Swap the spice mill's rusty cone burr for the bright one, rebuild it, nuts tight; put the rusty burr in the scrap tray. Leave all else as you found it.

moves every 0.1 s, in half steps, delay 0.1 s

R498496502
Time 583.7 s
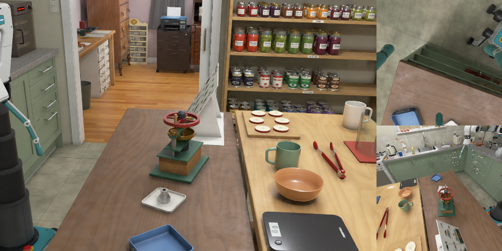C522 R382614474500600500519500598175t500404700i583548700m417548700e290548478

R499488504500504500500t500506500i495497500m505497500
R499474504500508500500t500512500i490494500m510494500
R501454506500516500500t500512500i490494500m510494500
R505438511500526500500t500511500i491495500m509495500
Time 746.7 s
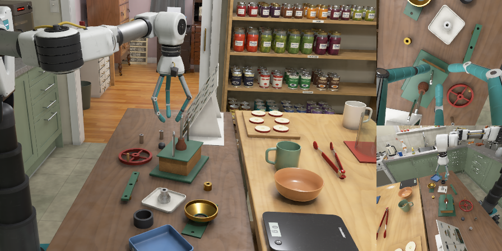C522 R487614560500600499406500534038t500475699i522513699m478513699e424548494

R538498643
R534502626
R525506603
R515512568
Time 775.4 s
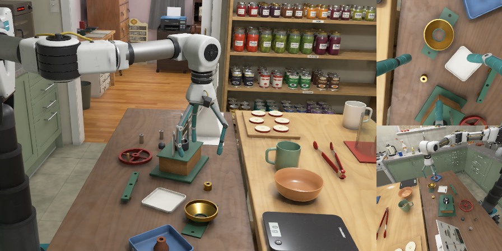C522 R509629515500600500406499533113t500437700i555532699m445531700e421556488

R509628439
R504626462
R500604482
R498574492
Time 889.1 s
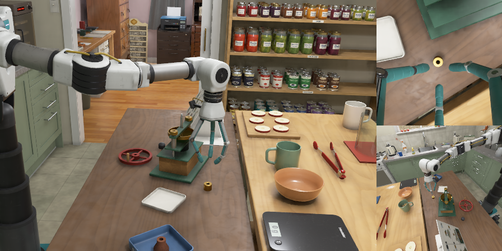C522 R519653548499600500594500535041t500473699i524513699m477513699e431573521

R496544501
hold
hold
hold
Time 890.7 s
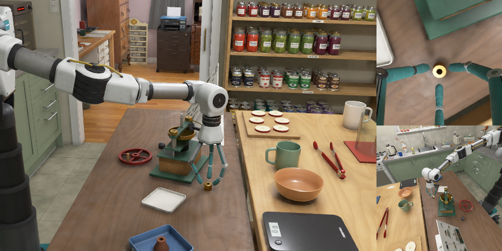C522 R519669548500600500594500535035t500476699i521512699m480512699e430579526

R496518501t500505498i493496498m507496498
Rt500502500i498499500m501499500
Rt500503501i497498501m503498501
Rt500502501i498499501m502499501
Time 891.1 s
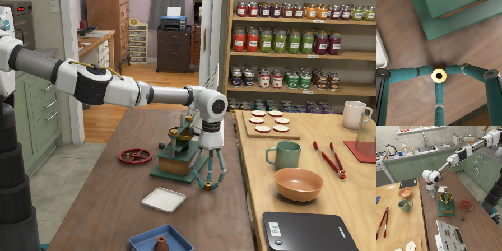C522 R519672548500600500594500535026t500480700i517509699m484509699e430580528

Rt500504500i497498500
Rt500503499i496498499m504498499
Rt500507498i491495497m509495497
Rt500508497i489494496m511494496
R494490501m511494496
R494476501i489493496
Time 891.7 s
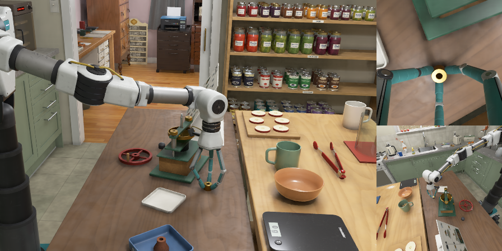C522 R519672548500600500594500535022t500482699i515509699m485508699e430580527

R494448501t500507498m511494496
R495412503t500508498i488493496
R493378506e508448459
R490356510t500509497i486492495m513493495e510436461
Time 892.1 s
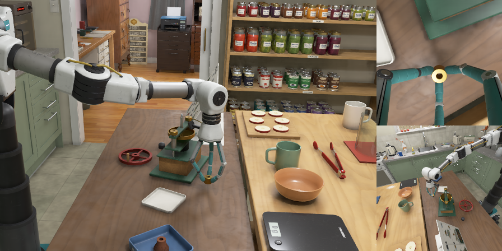C522 R519660548501600500594499535022t500482699i515509699m485508699e430576521

R485344518t500510497i485491494m514492494
R479342527
R472346541
R463354555m514493495
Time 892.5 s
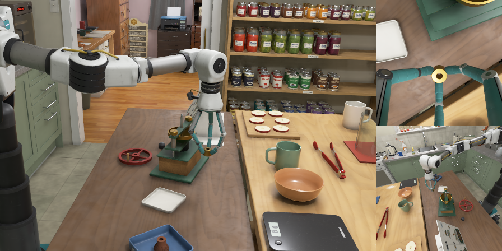C522 R516631553501600500594499535021t500482699i515509699m486508699e431565514

R451370574e509448502
R439388595e508456510
R428418612e508470519
R421448624e508490527
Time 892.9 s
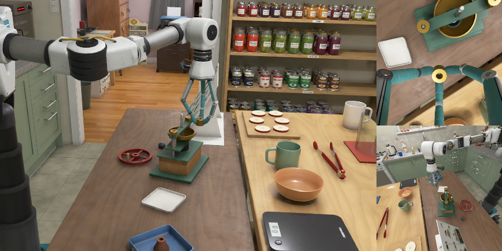C522 R508615566501600500594499535021t500482699i515509699m486508699e432558514

R424474619e509500533
R433492605
R451504576
R469516546
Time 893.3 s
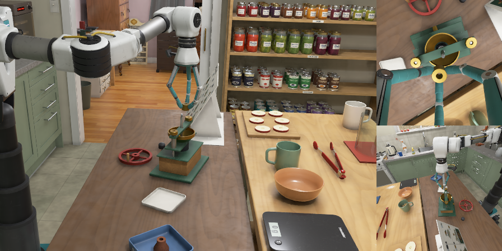C522 R496612584501600500594499535021t500482699i515509699m486508699e433558519

R484518522
R492512508
hold
hold
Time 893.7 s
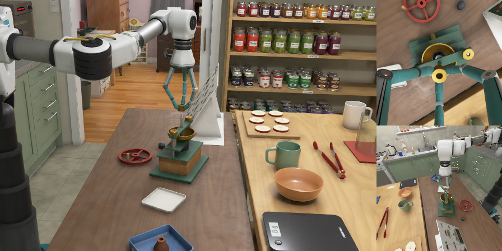C522 R495615587500600500594500535021t500482699i515509699m486508699e433560520

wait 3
R498498502
hold
R498498502
hold
hold
R498504500
R500510500
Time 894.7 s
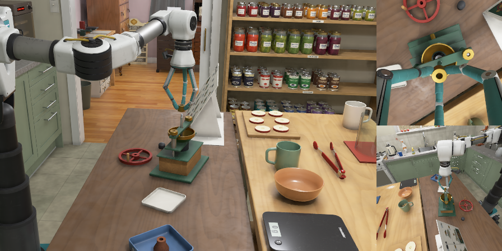C522 R495615586500600500594500535021t500482699i515509699m486508699e433560520

R500518500
R498522500m514494495
R496530501
R497538503
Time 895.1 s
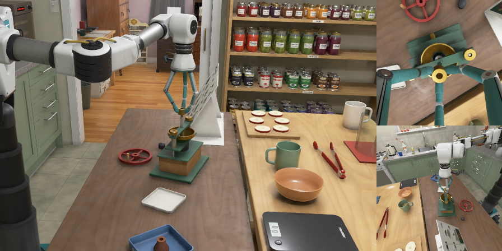C522 R495620586500600500594500535022t500482699i515509699m486508699e433562520

R498550502
R498556502
R498548502
R497534503t500507498i488493495m510495496
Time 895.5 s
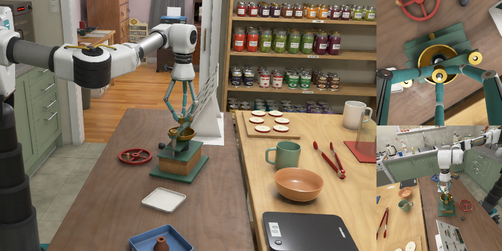C522 R495629586500600500594500535022t500482699i515509699m486508699e432567520

R496518501t500502500i496498499m504498499
R496508501t500499500i501500500m499500500
Rt500499500i501501500m499501500
Rt500498500i501501500m499501500
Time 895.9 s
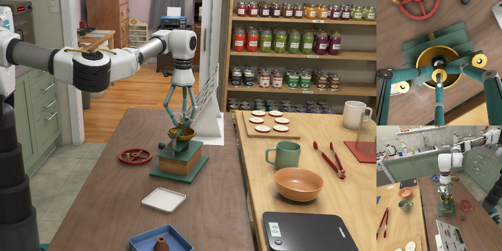C522 R495631586500600500594500535026t500480699i517510699m484510699e432568520

Rt500498500i502501500m498501500
Rt500494500i505503500m495503500
Ri506503500m494503500
Rt500496500m495503500
R498494502
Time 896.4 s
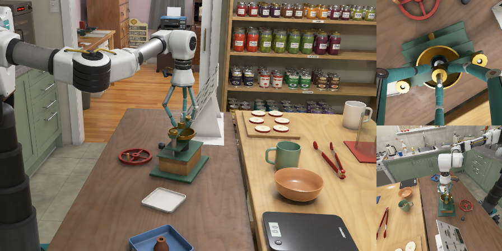C522 R495631586500600500594500535039t500474699i523513699m478513699e432568520

R498480502
R497462503t500496500i503502500m496502500e504476499
R497442503t500490500i508505500m492505500
R496430501500498500500t500486500i512507500m488507500
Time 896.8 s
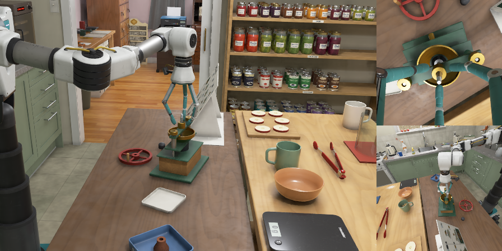C522 R495625586500600500594500535054t500466699i529517700m471517699e432565519

R495430503500496500500t500484500i514508500m486508500
R491438504500494500500t500484500i515509500m485508500
R479454509498490500500t500484500i515509500m485508500
R466468514498482500500t500484500i515509500m485509500
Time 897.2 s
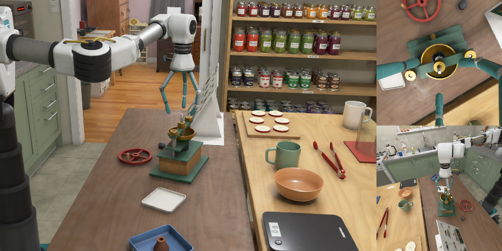C522 R494616587501600500593499538092t500447699i545526700m455526699e433561519

R445482522498472500500t500483500i515508500m485509500e499484486
R430492528500462500500t500483500i515508500m485509500e496478474
R419498530500454502500t500485500i513508500m486508500e494482471
R415500531500448502500
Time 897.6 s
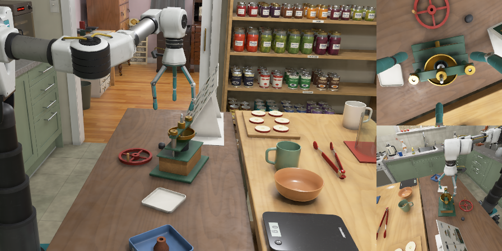C522 R484614590501600500583500555137t500425699i565537700m435538700e432558516

R415504533500444502500m496502500
R417512532500440502500
R421520532500438502500
R424526529500438500500
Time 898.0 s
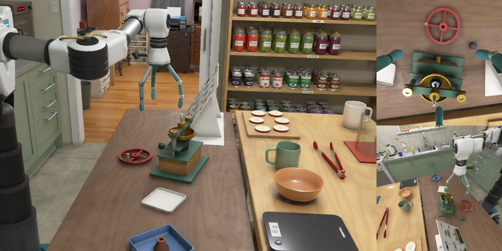C522 R470616595500600500560500580145t500421699i568540700m431540700e432559514

R430536528500436500500
R434544525498436500500
R442554523498436502500
R447560522500438502500e495528497
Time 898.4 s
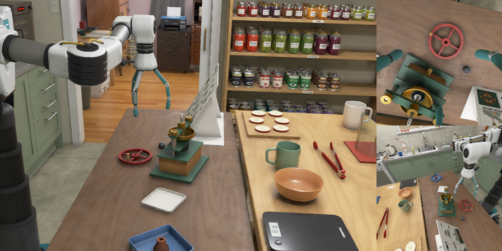C522 R459623599501600500526500596145t500421699i568540700m431540700e431563514

R455568518500438502500
R462572514500440500500
R468580511500440500500
R474584510500444500500
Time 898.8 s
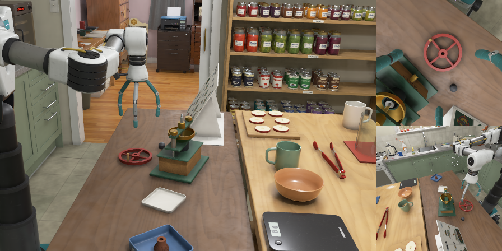C522 R452638602500600500486500599145t500421699i568540700m431540700e430569514

R481582508500450500500
R487580507500456500500
R493570504500466500500
R495558503502474500500
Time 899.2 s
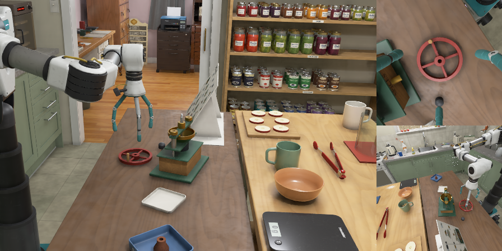C522 R450650603500600499464500593145t500421699i568540700m431540700e429575514

R496540501
R496526501
R498512500500498498500
hold
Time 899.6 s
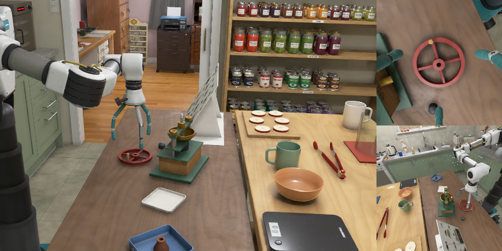C522 R450656603500600500458500591145t500421699i568540700m431540700e428578514

hold
hold
R497510505
R499524504
R499544504
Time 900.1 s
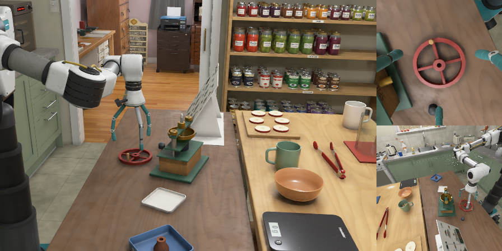C522 R450657603500600500458500591145t500421699i568540700m431540700e428579514

R499558504
R498564502e493526504
R498562500t500503500i499499500m502499500
R498548500t500509500i494496500m507496500
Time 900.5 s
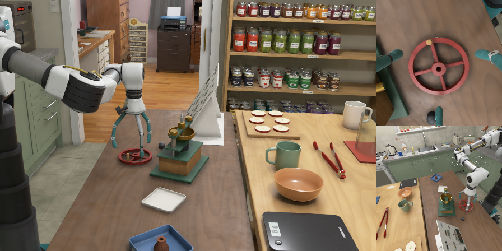C522 R450668603500600500458500591144t500422699i568540700m432539700e427584516

R498534500t500513500i491494500m510494500
R498518502t500506500i491494500m510494500
R497508503t500500501i497498500m504498500
Rt500508501i494497501m507496501
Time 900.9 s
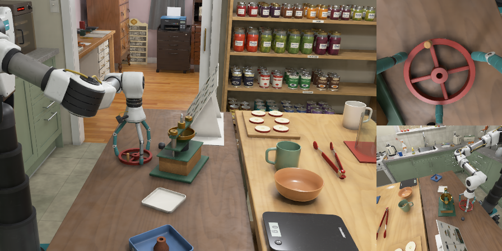C522 R450672603500600500458500591128t500429699i561535700m439535699e426586516

Rt500520501i482490501m519489501
Rt500530499i469483499m532482499
Rt500531499i466480498m535479498
Ri467479498m535478498
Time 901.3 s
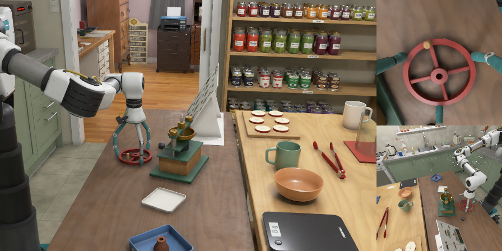C522 R450673603500600500458500591124t500432699i559535700m441536699e426586516

Rm535476498
R497492503
R497478503
R498448502
R500410502
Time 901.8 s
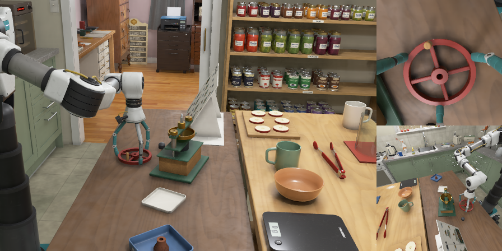C522 R450670603500600500458500591124t500432699i559535700m441536699e426585516

R504374499
R508350498
R518340496m534475498e520414489
R527338492
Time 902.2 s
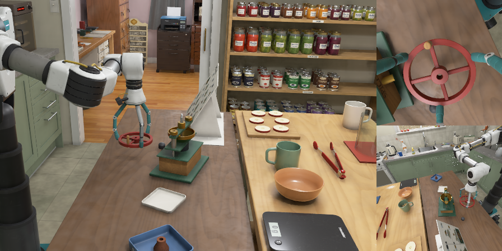C522 R452648603501600500458500591124t500432699i559535700m441536699e429574514

R544344484
R563352478
R583368469
R606390462
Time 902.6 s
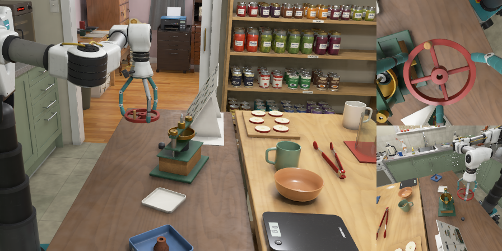C522 R462623599500600500458500591124t500432699i559535700m441536699e431560513

R621420455
R635448452
R629472451e508478525
R612488459e509484531
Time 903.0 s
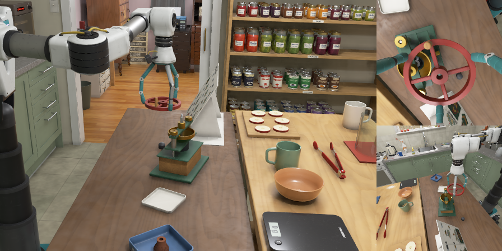C522 R484613591499600500458500591124t500432699i559535700m441535699e432554516

R581502470e505494523
R550514483i467478498m533474498e503500516
R521516493
R506510499
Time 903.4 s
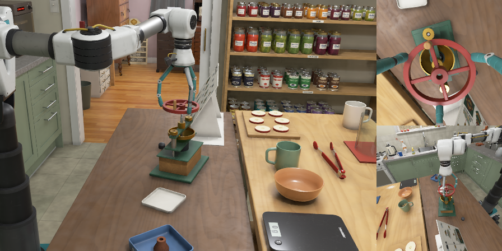C522 R495615587499600500458500591124t500432699i559535700m440535699e433553519

hold
hold
hold
R496502501
R496508499
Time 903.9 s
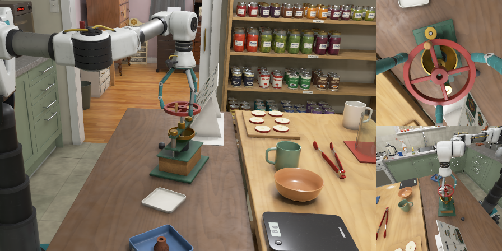C522 R495616587500600500458500591124t500432699i559535700m440535699e433554519

R496516499
R496520499
R496528501
R496534501
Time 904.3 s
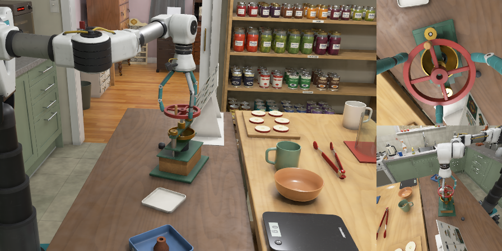C522 R495620586500600500458500591124t500432699i559535700m440535699e433556518

R497532503
R497526503t500522500i476483500m525481500
R497516503t500507501i492494501m508493501
R497508503t500499500i501500500m499500500
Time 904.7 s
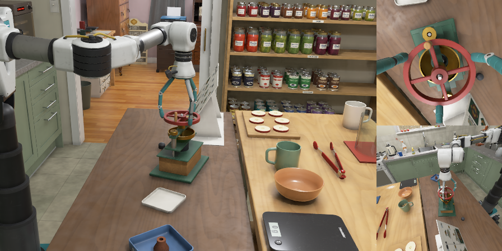C522 R495626586500600500458500591125t500432699i559535700m440535699e433559518

Rt500499500i501501500m499501500
Rt500499500i501501500m499501500
Rt500499500i502501500m498501500
Rt500494500i505502500m495502500
Rt500489500i508504500m493504500
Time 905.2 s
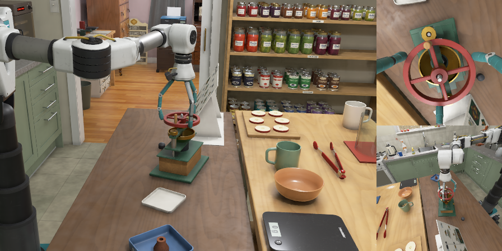C522 R495626586500600500458500591131t500428699i562536700m437537699e433559518

Rt500493500i506503500m495503500
Rm498501500
R496486501
R496470501
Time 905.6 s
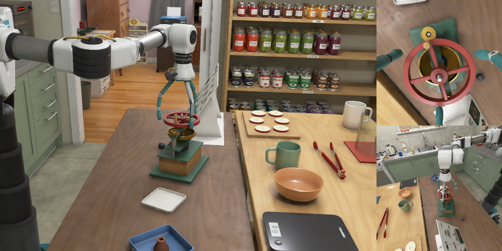C522 R495626586500600500458500591146t500420699i568540700m432540699e433559518

R498440500
R498414502t500502500m501499500
R497406505500496500500t500508500i496497499m506496500
R494416510500492500500t500513500i491495499m510494500e505454511
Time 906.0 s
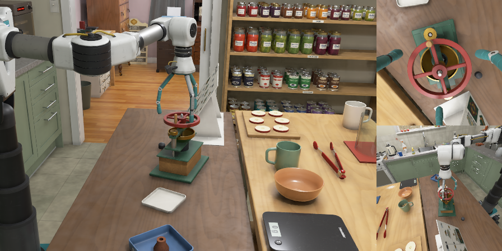C522 R495614586500600500457500590141t500424699i567539700m434538699e433554519

R488442519500490500500t500513500i491494500m510494500
R484464528500488500500t500513500i489494500m511494500
R477482544500484500500t500513500i489494500m511494500
R472490557498480500500t500513500i490494500m511494500
